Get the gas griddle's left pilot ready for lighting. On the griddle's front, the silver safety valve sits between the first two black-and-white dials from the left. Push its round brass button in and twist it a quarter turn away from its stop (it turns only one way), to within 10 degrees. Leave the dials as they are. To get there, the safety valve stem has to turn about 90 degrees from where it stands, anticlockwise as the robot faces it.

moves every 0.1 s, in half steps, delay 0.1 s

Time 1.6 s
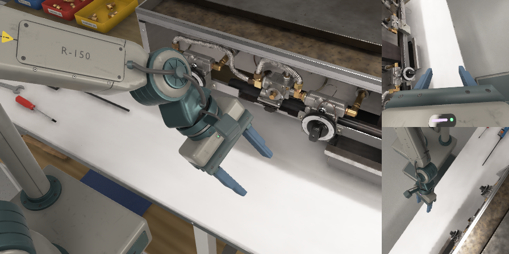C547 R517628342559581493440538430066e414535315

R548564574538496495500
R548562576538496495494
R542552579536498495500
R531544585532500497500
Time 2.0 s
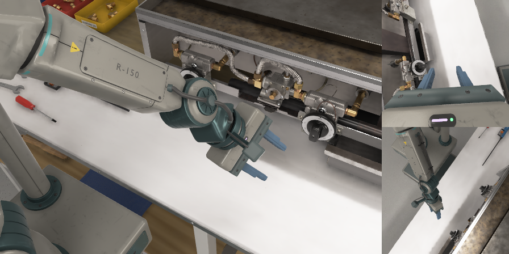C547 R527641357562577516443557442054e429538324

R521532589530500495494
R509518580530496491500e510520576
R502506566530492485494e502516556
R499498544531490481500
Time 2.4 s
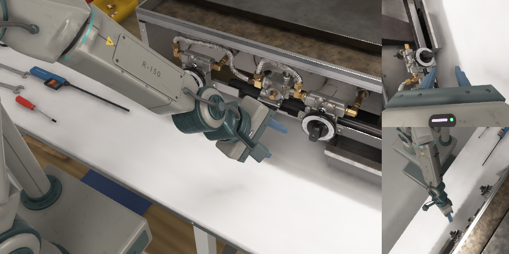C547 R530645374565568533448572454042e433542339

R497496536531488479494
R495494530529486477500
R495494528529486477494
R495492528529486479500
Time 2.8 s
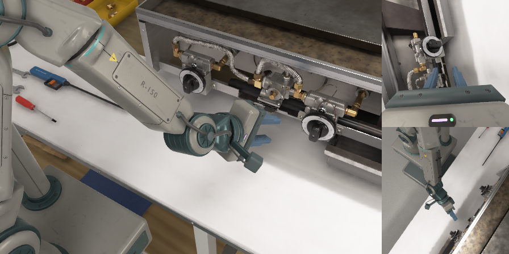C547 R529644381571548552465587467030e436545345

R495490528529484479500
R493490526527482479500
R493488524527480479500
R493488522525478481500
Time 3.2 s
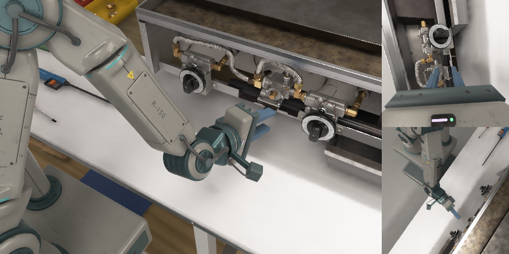C547 R528642386569526568482597481030e444550351

R493488520525478481500e549536528
R494488514521480483500e545536523
R494492512518482487500e541532517
R496492508514484490500
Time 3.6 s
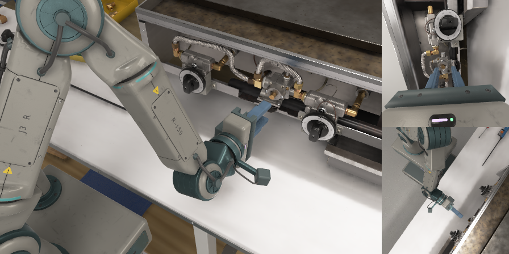C547 R526640389560507580495600494030e453557355

R498494506510488492500
R498494504506492494500
R498498502504494496500
hold
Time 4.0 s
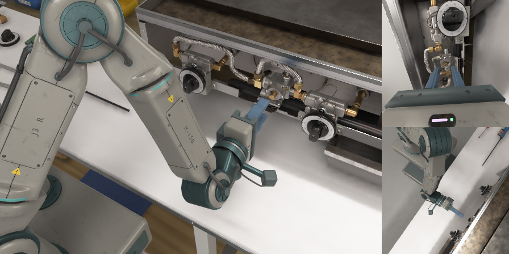C547 R526639390555501584500600499030e457560356

hold
hold
R511502518500500500497
R521504535500500500491
R525504543
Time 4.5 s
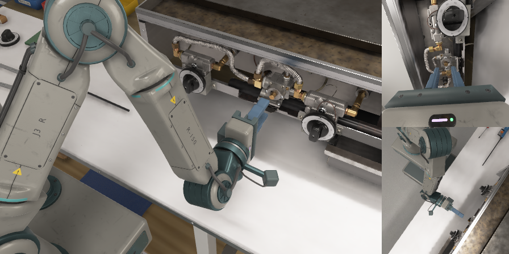C547 R527639393554500584500600500021e458561357

R521502535
R515500522
R510500512
hold
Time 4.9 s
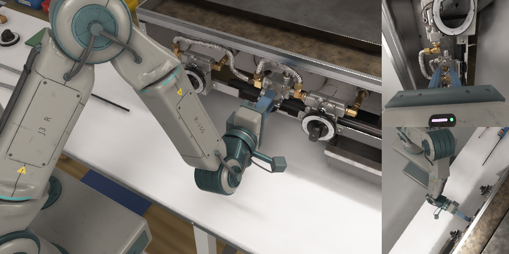C547 R531640399554500584500600500021e458563359

hold
R500500500500500500479
hold
hold
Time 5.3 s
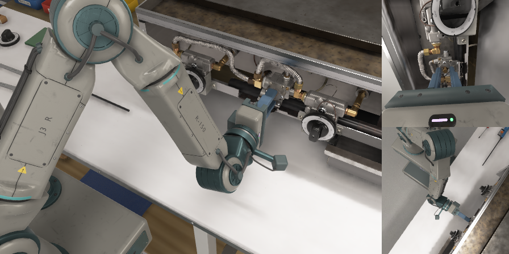C547 R532640400554500584500600500011e458563359

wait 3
R502500504
R506500508
R508500512
R508500512498500496500
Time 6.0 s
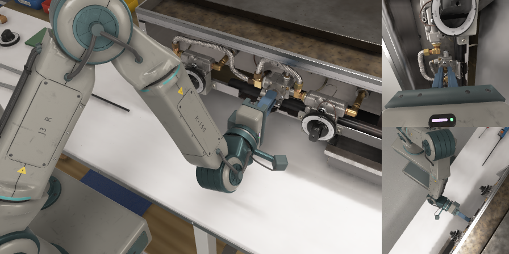C547 R532640400554500584500600500010e458563359

R508500510487500480500e491508520
R506500508473500457500
R506500508458500433500
R506500506447500416500
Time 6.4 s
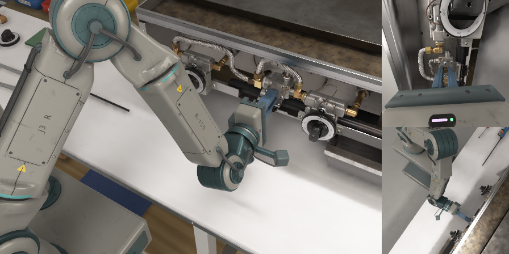C547 R532640400554500584520597487010e456565364

R508500508441500408500e474530555
R508500508439500406500e472536561
R508500506441500406500e472540561
R508500506443500410500e472542557
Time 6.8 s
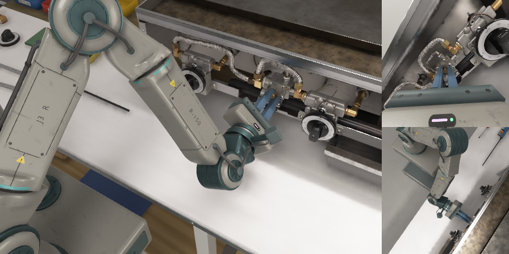C547 R532640401554500584566561457010e452569372

R508500506452500426500e474540549
R508500508466500447500
R506500506481500469500
hold
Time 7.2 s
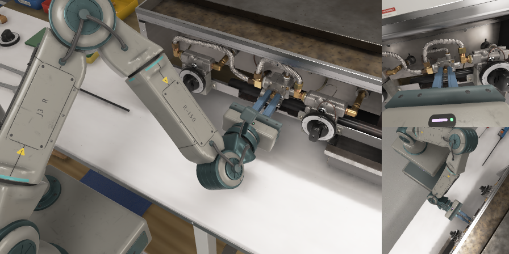C547 R532640401554500584584504446010e447577382

hold
hold
R504500502
R500500498
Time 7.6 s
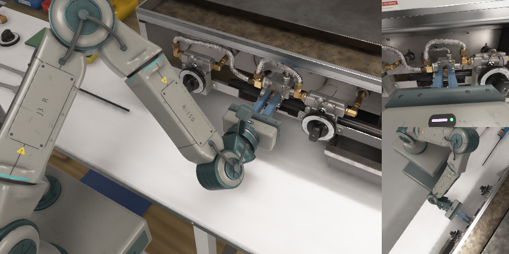C547 R532640400554500584584498446010e447577383

R500500496
R500500498500500500520
R500500496
R496500492500500500525
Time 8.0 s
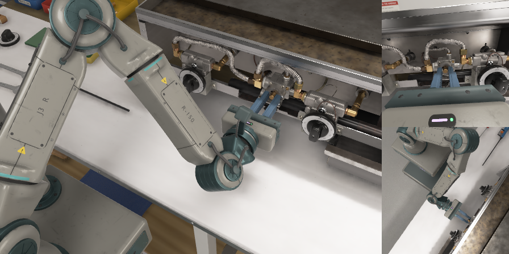C547 R532640400554500584584498446030e447577382

R489500482
R479498469500500500520
R468498451
R460498437500500500520
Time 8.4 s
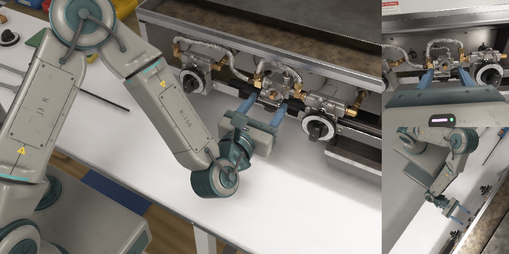C547 R528640393554500584584498446060e447576381

R456500433
R460500437
R470500451
R479498467
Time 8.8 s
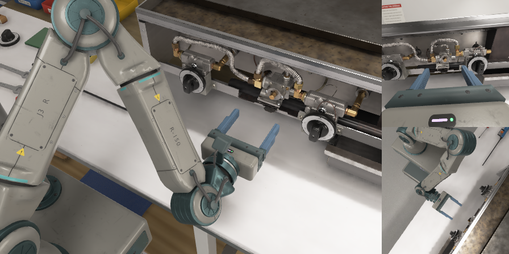C547 R520640381555500584584498445080e451575378

R489500484
hold
R500500500
hold
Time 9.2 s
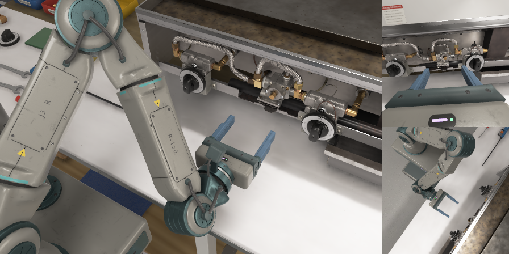C547 R518640378554500584584498446080e452575378

hold
hold
hold
hold
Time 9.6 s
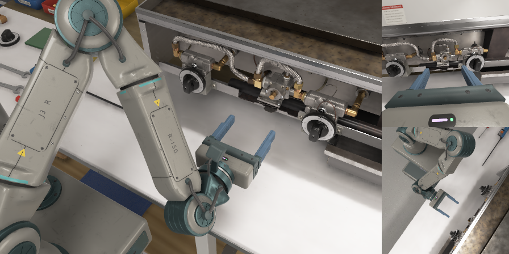C547 R518640379554500584584498446080e451575378

hold
hold
hold
hold
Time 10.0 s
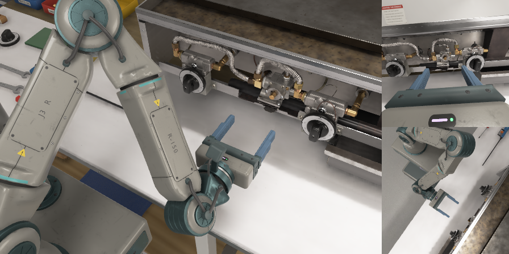C547 R518640379554500584584498446080e451575378

done
